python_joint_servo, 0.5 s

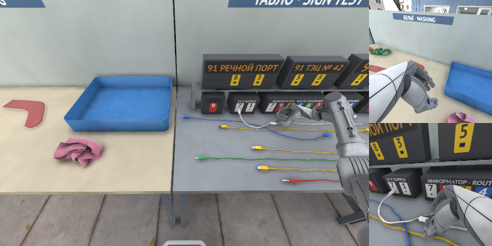R joints 37 45 3 49 83 -71 -12, 717 -510 855, -1 64 -77, 100 1 0, 12, tips 16 30 122, 18 71 124, 7 47 80, -11 44 71. L joints 40 131 -85 115 48 12 111, 452 642 1105, 41 -49 -77, -77 -64 0, 28, tips 15 -29 134, 25 -72 136, 6 -72 135, -11 -73 131. Torso joints 735. Base. Head 0 46. Camera 135 0 1435, 69 0 -72, 0 -100 0
right.servo_j([0.643, 0.786, 0.055, 0.855, 1.444, -1.236, -0.201])
right.gripper.move(0.012)
right.move_thumb(0.016, 0.030, 0.122)
right.move_index(0.018, 0.071, 0.124)
right.move_middle(0.007, 0.047, 0.080)
right.move_ring(-0.011, 0.044, 0.071)
left.servo_j([0.697, 2.280, -1.480, 2.014, 0.840, 0.215, 1.931])
left.gripper.move(0.028)
left.move_thumb(0.015, -0.029, 0.134)
left.move_index(0.025, -0.072, 0.136)
left.move_middle(0.006, -0.072, 0.135)
left.move_ring(-0.011, -0.073, 0.131)
torso.move(0.735)
base.move(0.000, 0.000, 0.000)
head.move(-0.001, 0.801)

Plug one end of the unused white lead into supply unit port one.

right.servo_j([0.608, 0.736, 0.050, 0.871, 1.421, -1.175, -0.199])
right.gripper.move(0.013)
right.move_thumb(0.017, 0.030, 0.123)
left.servo_j([0.697, 2.280, -1.479, 2.015, 0.839, 0.214, 1.931])
left.move_thumb(0.015, -0.028, 0.134)
left.move_index(0.025, -0.073, 0.136)
left.move_middle(0.006, -0.073, 0.135)
